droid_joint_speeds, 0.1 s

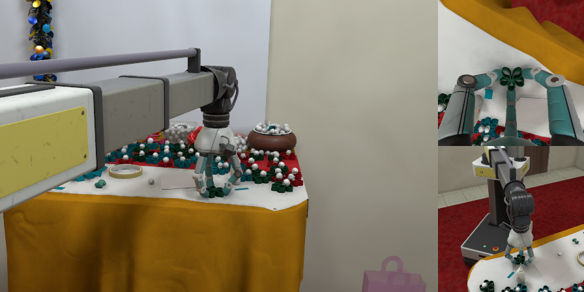R joints -31 165 198 0 -90 -98, 740 410 785, 0 0 -100, -62 78 0, 39, tips 0 -25 146, 25 15 146, -24 14 146. Torso joints 547. Camera 112 -353 1142, 62 74 -25, 77 -64 2

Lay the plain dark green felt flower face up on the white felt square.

[0.00, 0.000, 0.000, 0.00, 0.00, 0.00, 0.83, 0.000, 0.000, 0.000, 0.000, 0.000, 0.000, 0.000, 0.000, 0.000, 0.000]
